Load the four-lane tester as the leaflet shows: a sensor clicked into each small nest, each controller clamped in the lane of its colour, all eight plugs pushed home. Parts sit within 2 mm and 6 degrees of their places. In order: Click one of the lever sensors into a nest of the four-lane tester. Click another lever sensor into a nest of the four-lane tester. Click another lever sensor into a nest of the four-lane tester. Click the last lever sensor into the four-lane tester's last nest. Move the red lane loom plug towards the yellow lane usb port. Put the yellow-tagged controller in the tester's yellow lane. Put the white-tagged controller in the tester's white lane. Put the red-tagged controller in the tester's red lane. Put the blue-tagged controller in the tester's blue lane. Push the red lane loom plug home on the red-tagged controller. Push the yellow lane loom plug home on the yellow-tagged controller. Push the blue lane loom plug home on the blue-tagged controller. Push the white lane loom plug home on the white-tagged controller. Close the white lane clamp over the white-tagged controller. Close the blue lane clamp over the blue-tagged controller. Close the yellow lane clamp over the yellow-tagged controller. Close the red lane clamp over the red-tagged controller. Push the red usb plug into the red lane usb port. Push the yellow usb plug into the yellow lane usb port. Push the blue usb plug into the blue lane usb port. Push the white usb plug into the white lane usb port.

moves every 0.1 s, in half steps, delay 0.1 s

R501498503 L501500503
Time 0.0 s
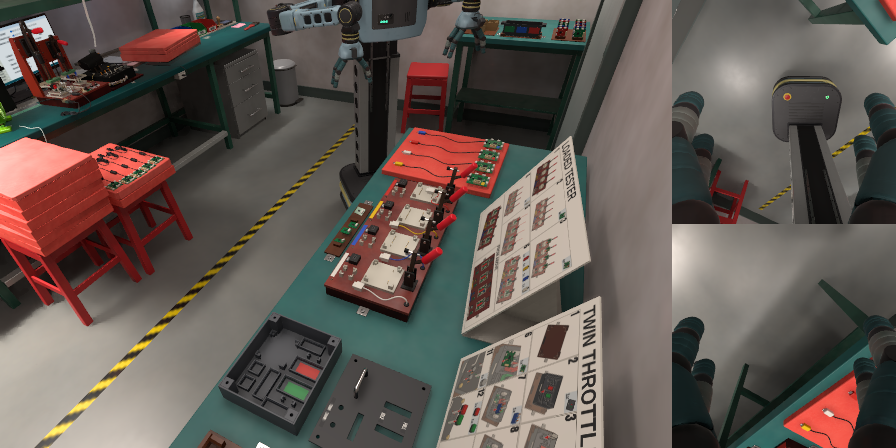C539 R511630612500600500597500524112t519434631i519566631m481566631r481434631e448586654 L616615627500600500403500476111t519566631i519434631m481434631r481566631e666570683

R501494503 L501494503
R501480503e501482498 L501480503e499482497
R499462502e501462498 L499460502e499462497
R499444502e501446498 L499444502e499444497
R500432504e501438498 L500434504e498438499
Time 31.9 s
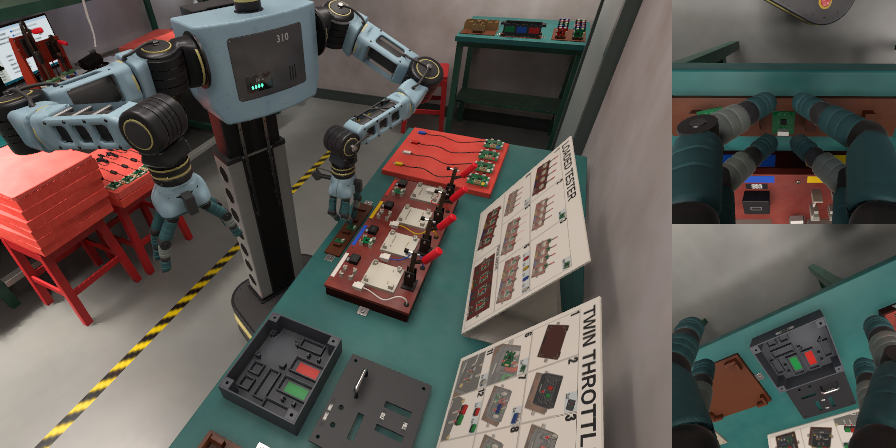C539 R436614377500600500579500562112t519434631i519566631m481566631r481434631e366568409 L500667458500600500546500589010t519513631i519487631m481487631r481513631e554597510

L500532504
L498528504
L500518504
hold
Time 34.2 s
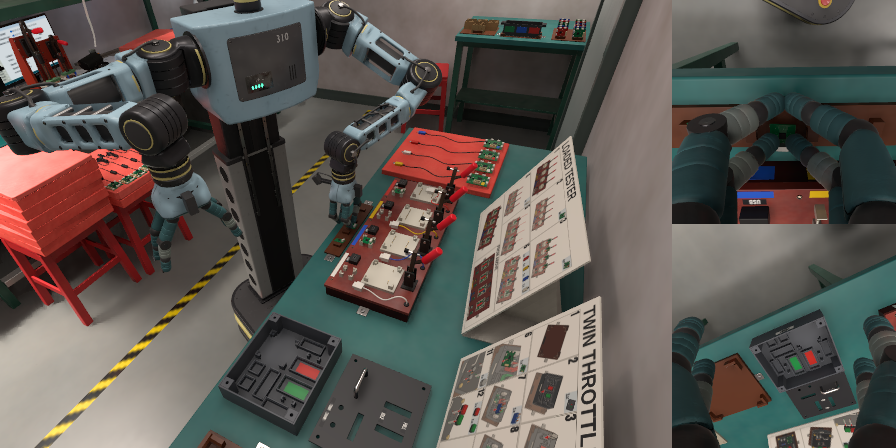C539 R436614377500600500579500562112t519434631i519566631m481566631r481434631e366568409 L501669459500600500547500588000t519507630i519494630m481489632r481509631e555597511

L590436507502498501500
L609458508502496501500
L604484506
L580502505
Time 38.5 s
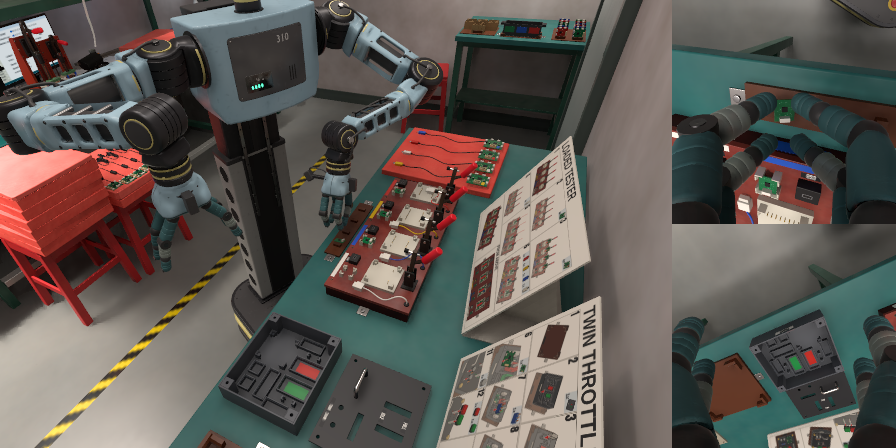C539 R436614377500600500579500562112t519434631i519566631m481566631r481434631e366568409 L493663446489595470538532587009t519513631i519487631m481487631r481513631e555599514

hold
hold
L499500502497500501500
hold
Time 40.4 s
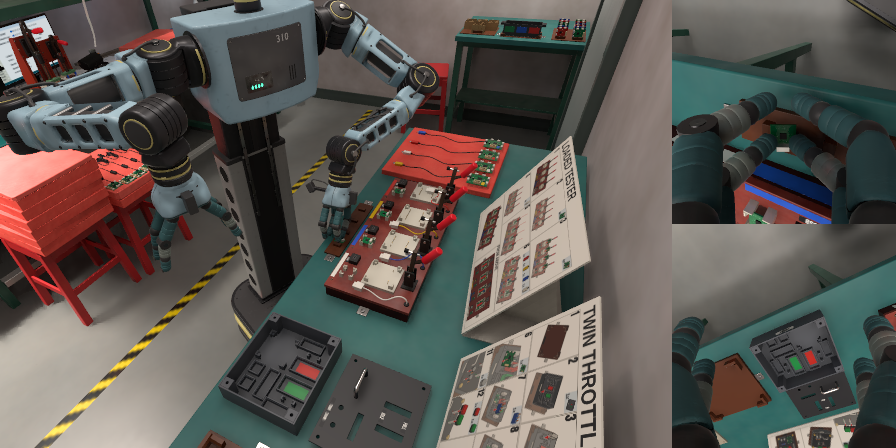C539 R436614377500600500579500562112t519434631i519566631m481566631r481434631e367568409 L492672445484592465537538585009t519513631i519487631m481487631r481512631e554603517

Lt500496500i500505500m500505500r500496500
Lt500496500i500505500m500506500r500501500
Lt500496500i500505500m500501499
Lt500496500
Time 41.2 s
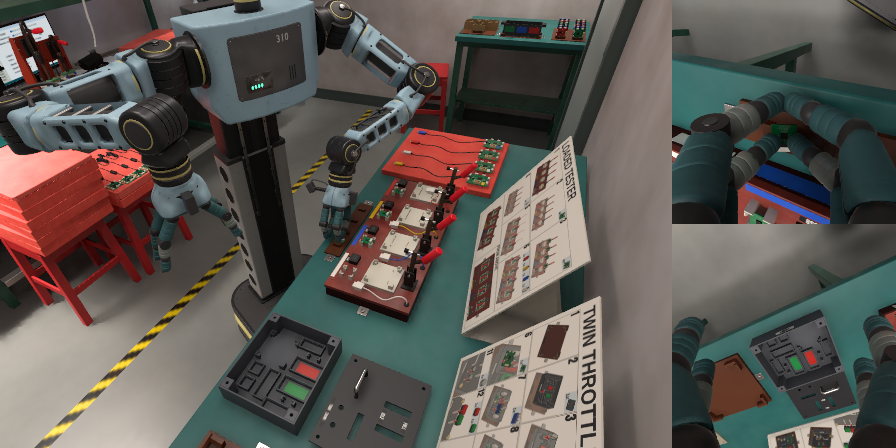C539 R436614377500600500579500562112t519434631i519566631m481566631r481434631e367568409 L492672445484592465537539585000t519507631i519494631m481490632r481510631e554603517

hold
L500478500501500498500
L500454489503502497500
L504434458511502494500
L508430423522504489500
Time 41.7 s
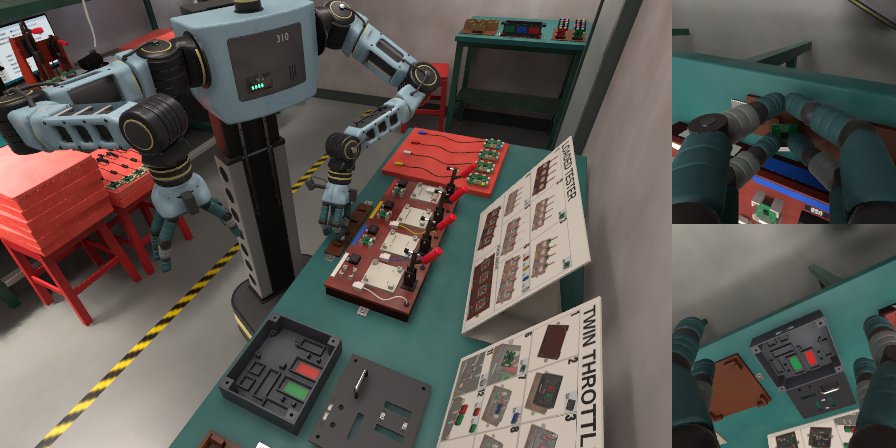C539 R436614377500600500579500562112t519434631i519566631m481566631r481434631e367568408 L492667443485593467538536585000t519507631i519494630m481490632r481511632e554601514

L511442388529504486500
L512460366535506482500
L511474357538506481500
L509484363537506483500
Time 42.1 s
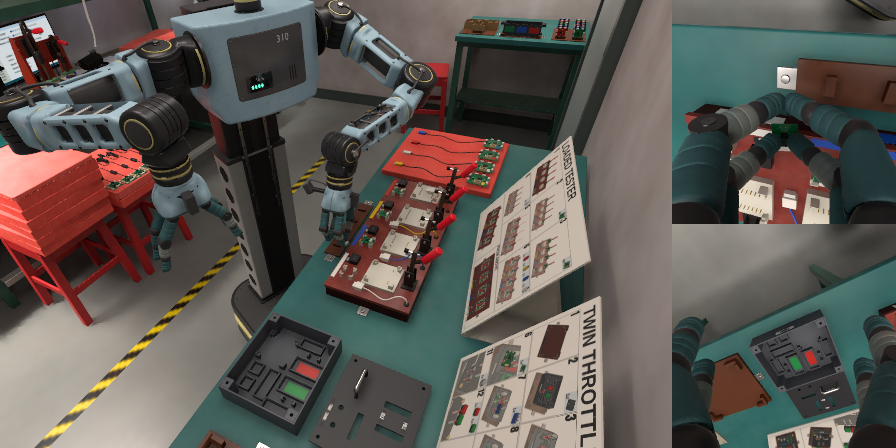C539 R436614377500600500579500562112t519434631i519566631m481566631r481434631e367568408 L495660424493599485543517589000t519507631i519494630m481490632r481511632e544595494

L506494390529504486500
L504504422520502489500
L505508457510502491500
hold
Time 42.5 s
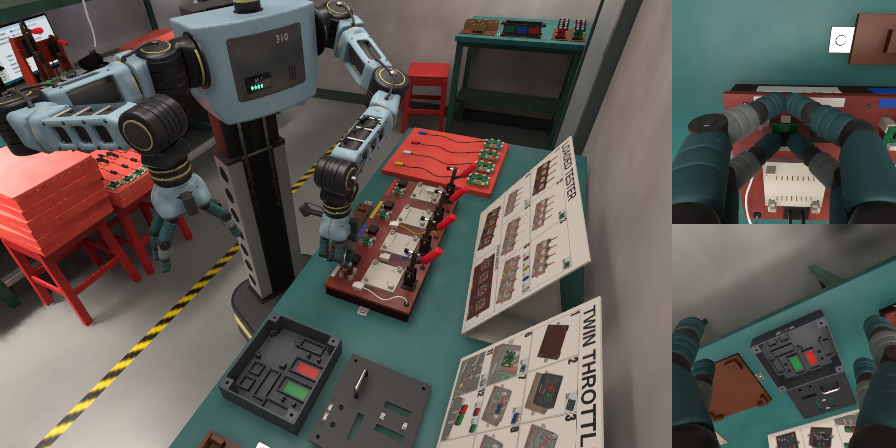C539 R436614377500600500579500562112t519434631i519566631m481566631r481434631e367568409 L496660409499600500545500589000t519507631i519494630m481490632r481511632e525591479

hold
hold
hold
hold
hold
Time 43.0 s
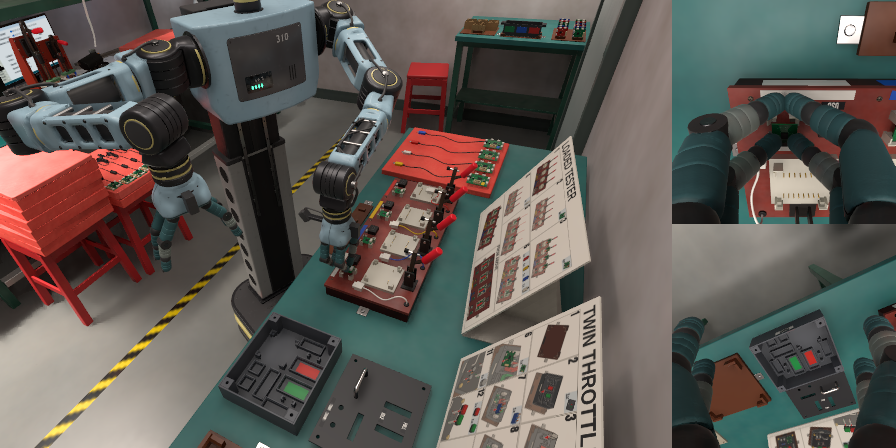C539 R436614377500600500579500562112t519434631i519566631m481566631r481434631e367568409 L496660408500600500546500589000t519507631i519494630m481490632r481511632e523591478

L499506502498498499500
L499514502499498497500
L499518502
L499518502499500497500
L501516503
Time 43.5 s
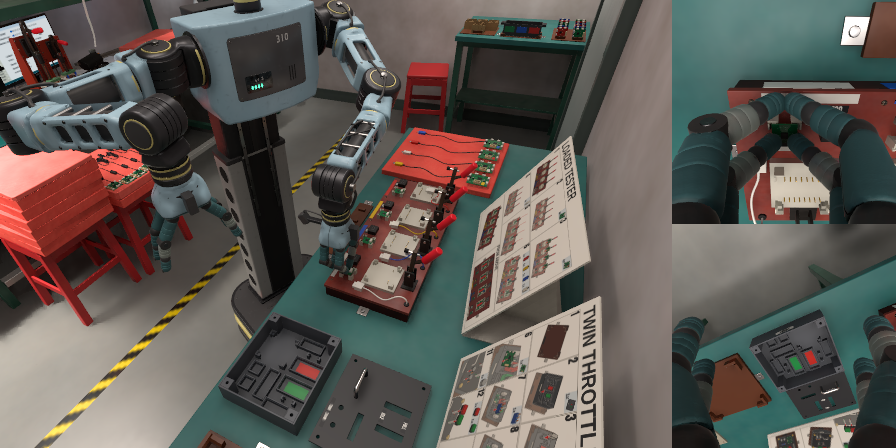C539 R436614377500600500579500562112t519434631i519566631m481566631r481434631e366568409 L496663407501600500545500589000t519507631i519494630m481490632r481511632e522592478

L501516503
hold
hold
L501514503
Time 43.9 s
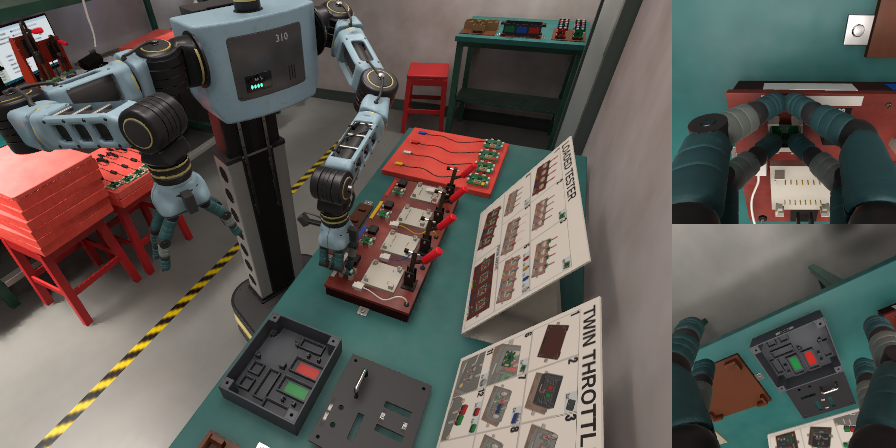C539 R436613377500600500579500562112t519434631i519566631m481566631r481434631e367568408 L496663407503600499545500589000t519507631i519494630m481491631r481511632e521592478

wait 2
L501508503t500500499i500502499m500505498r500494498
L501504503500500500500t500504500i500497500m500500499r500499499
Lt500508501i500491501m500494500r500504500
Lt500509501i500490501m500492500r500505500
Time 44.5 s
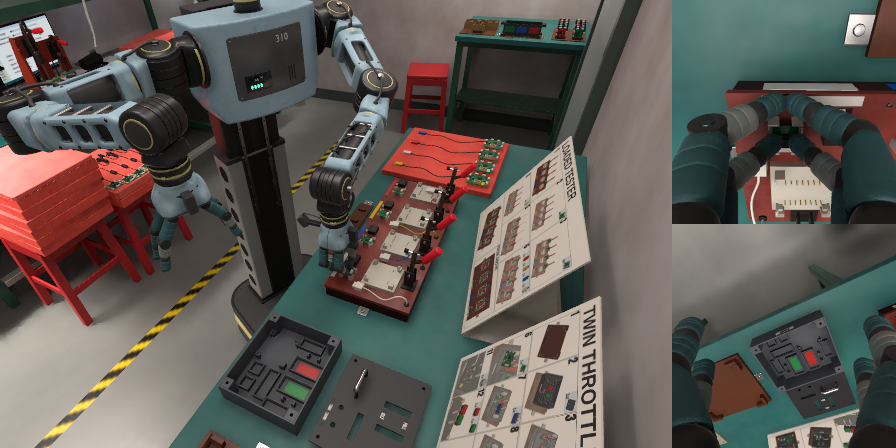C539 R436614377500600500579500562112t519434631i519566631m481566631r481434631e367568408 L496664407503600499545500589003t519511631i519491631m481491630r481512631e521592478

Lm500491501r500506501
Lm500492501r500507501
L500500504m500497501r500507502
Lr500508502
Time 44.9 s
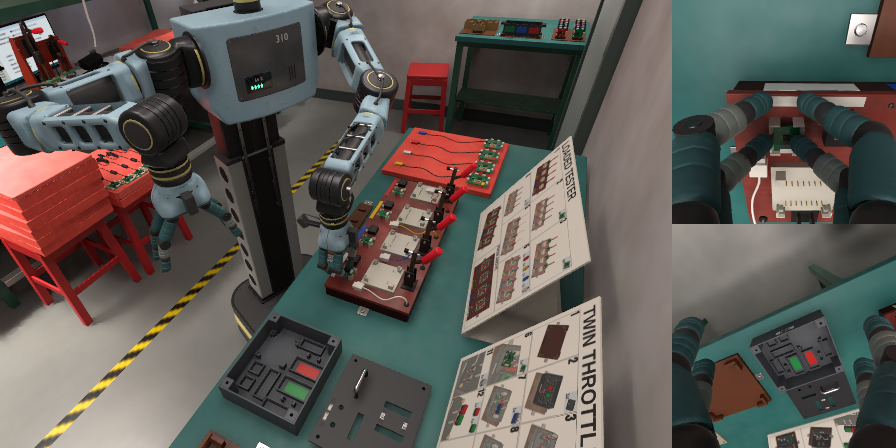C539 R436614377500600500579500562112t519434631i519566631m481566631r481434631e367568408 L496664407503600499545500589017t519517631i519484631m481482631r481513630e521592478

Lm500501500r500508502
L500492504499500502500r500508502
L500478504r500505501
L503466503501500503500r500499500e512480498
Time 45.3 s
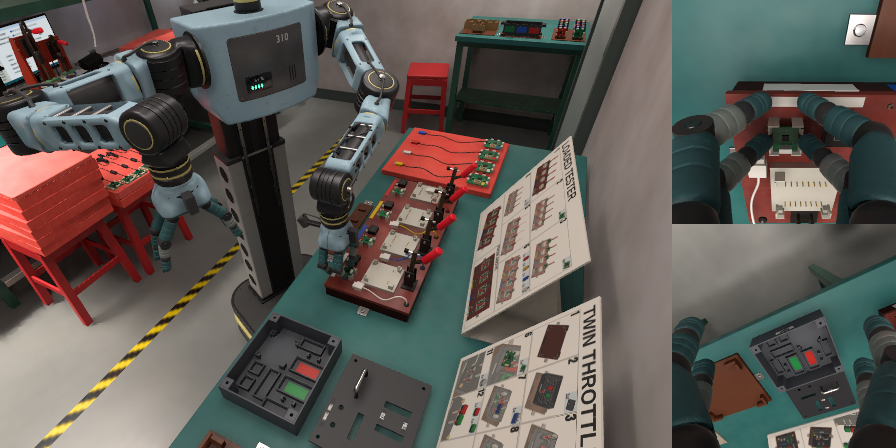C539 R436614377500600500579500562112t519434631i519566631m481566631r481434631e367568408 L496663407503600499545500589017t519517631i519483631m481483631r481521632e522592478

L503460503r500496500
L503466503
hold
hold
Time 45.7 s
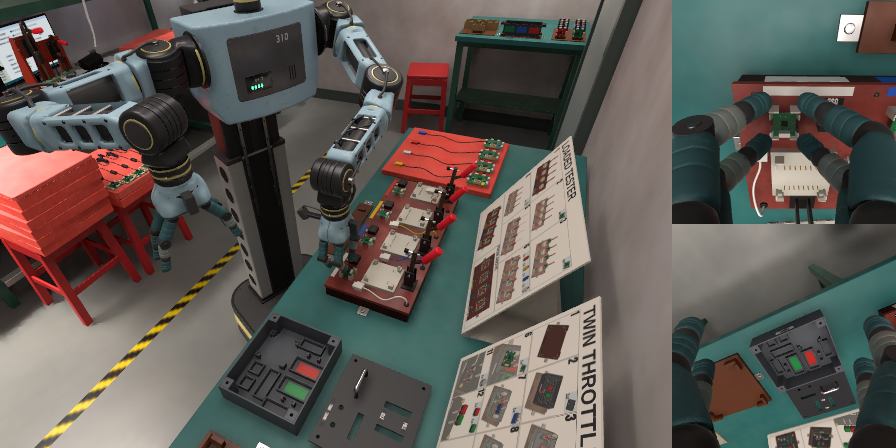C539 R436614377500600500579500562112t519434631i519566631m481566631r481434631e367568409 L496658407502600499545500589017t519517631i519483631m481483631r481518632e524589478

hold
hold
L515496521499500502500t500498499i500501499m500502499r500498499
L533494541500500504500t500494498i500510497m500509497r500490497
L559492567502500505500t500496500i500503500m500504500r500496500
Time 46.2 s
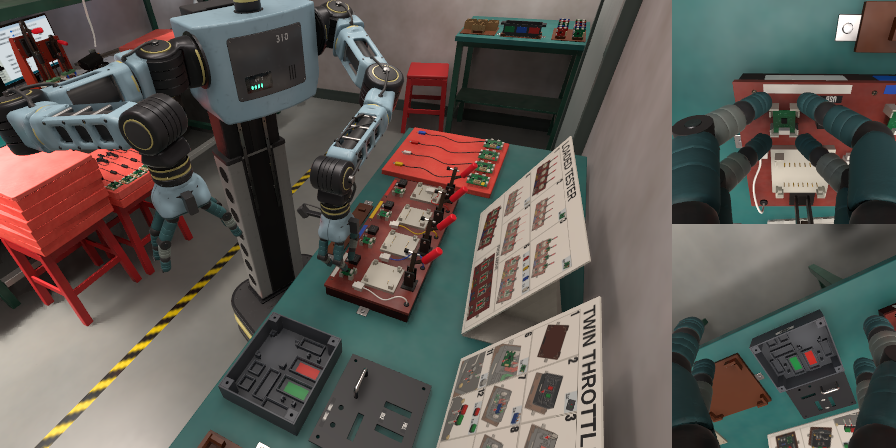C539 R436614377500600500579500562112t519434631i519566631m481566631r481434631e366568409 L496657408502600499545500589017t519517631i519484631m481483631r481517632e525589478

L577490588503502508500t500493498i500512496m500511496r500488495
L590488602505502509500t500500501i500498501m500499501r500501501
L596486609505502509500e605494593
L597486611507502509500i500495502r500505502
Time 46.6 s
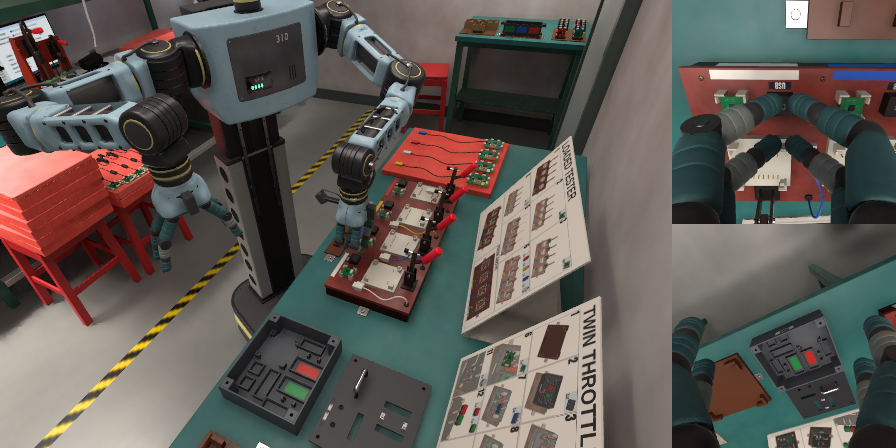C539 R436614377500600500579500562112t519434631i519566631m481566631r481434631e366568409 L507656419498600500546501589002t519510630i519492629m481491629r481508629e541590488

L597486611507502509500
L598486614507500509500
L598488614507500509500
L598488614507502509500
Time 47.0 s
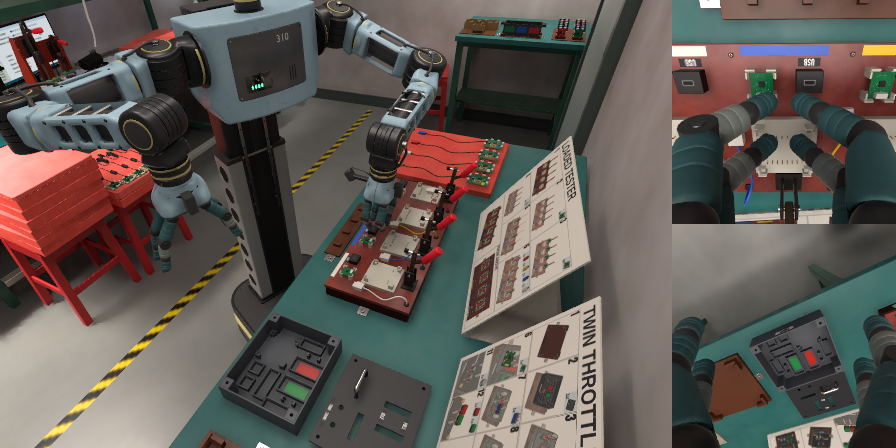C539 R436614377500600500579500562112t519434631i519566631m481566631r481434631e366568409 L522654436494600502547501589009t519513631i519487631m481487631r481513631e555589505

L599488612507502509500
L599488612507502509500e537470615
L599486612507502509500e528470611
L599486612507502509500e520468610
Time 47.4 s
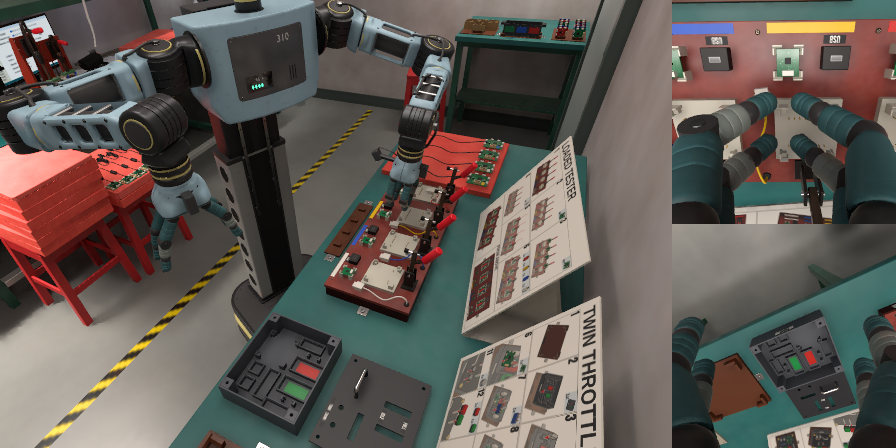C539 R436614377500600500579500562112t519434631i519566631m481566631r481434631e366568409 L539652456488599505547501588009t519513631i519487631m481487631r481513631e565584529

L599488612507502509500
L595492610505502509500
L586502602506502507500
L559520578
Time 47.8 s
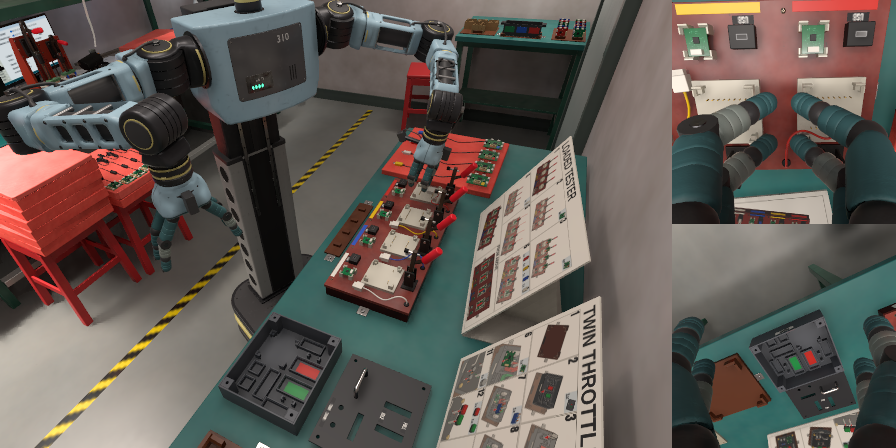C539 R436613377500600500579500562112t519434631i519566631m481566631r481434631e366568409 L553650471484598508548501588009t519513631i519487631m481487631r481513631e566581542

L530534549
L510532523502500501500
L500520511
hold
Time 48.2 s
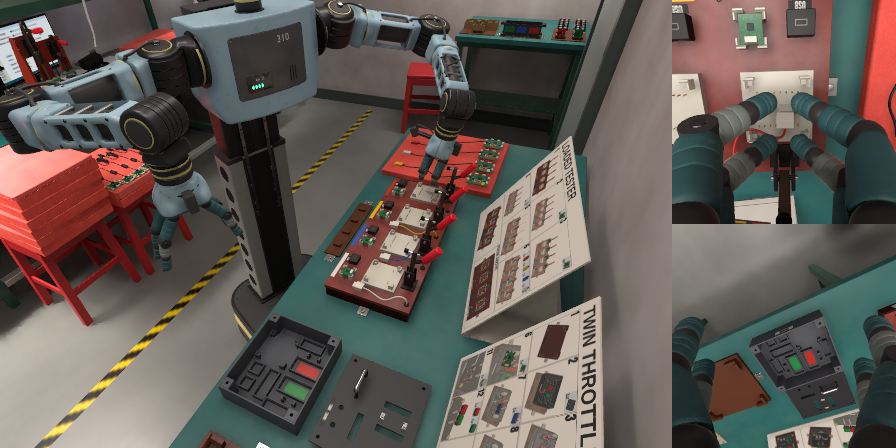C539 R436613377500600500579500562112t519434631i519566631m481566631r481434631e367568409 L560654481482598510549500587009t519513631i519487631m481487631r481513631e565581550

L498502504
hold
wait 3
L498498499
hold
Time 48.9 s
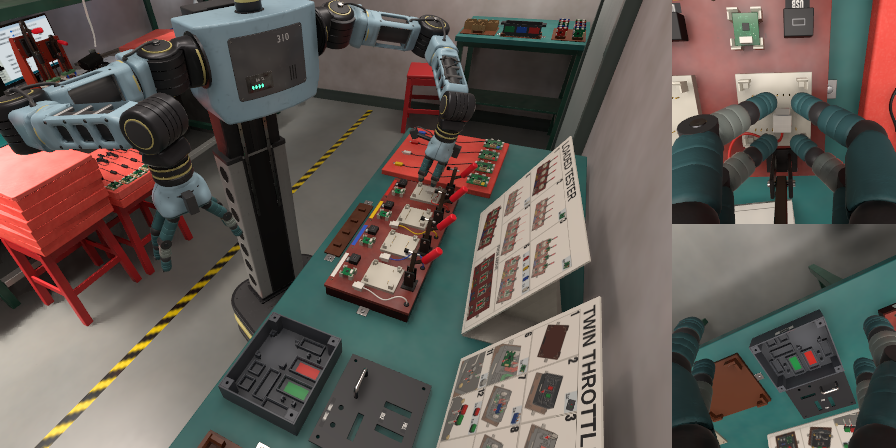C539 R436613377500600500579500562112t519434631i519566631m481566631r481434631e367568409 L560655481482598510548500587009t519513631i519487631m481487631r481513631e565581550

hold
hold
L497512503
L494524504
L492530503
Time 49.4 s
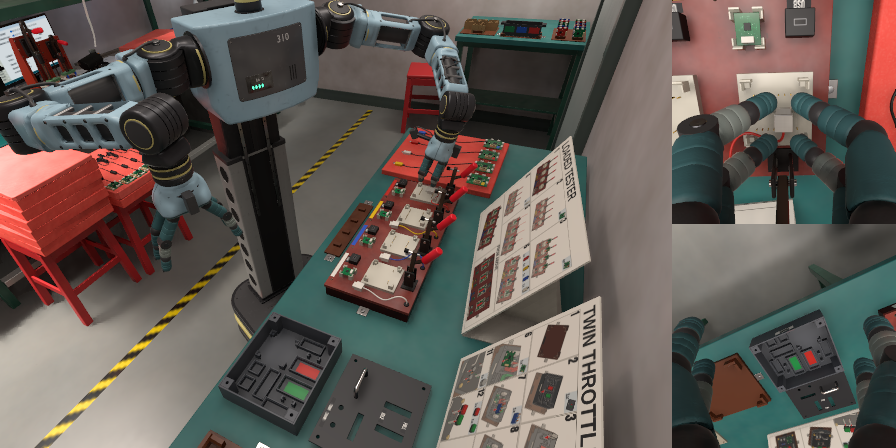C539 R436613377500600500579500562112t519434631i519566631m481566631r481434631e366568409 L560655481482598510548500587009t519513631i519487631m481487631r481513631e565581549

L494528504
L495520502
L497510503
hold
